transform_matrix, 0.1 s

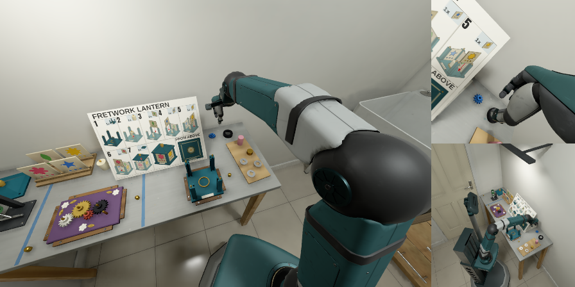R 489 417 192, 0 0 -100, 73 68 0, 16, tips 15 26 124, 15 68 125, 6 44 74. Base. Head 25 49. Camera 12 206 622, 59 28 -76, 42 -91 0
matrix: -0.678 0.735 -0.002 0.489 0.735 0.678 0.000 0.417 0.001 -0.002 -1.000 0.192; gripper: 0.016; thumb: 0.015 0.026 0.124; index: 0.015 0.068 0.125; middle: 0.006 0.044 0.074
base: 0.000 0.000 0.000
head: 0.435 0.855

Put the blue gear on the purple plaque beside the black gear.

matrix: -0.677 0.736 0.001 0.488 0.736 0.677 -0.002 0.416 -0.002 -0.001 -1.000 0.192; gripper: 0.015; thumb: 0.015 0.025 0.124
base: 0.010 0.000 0.008
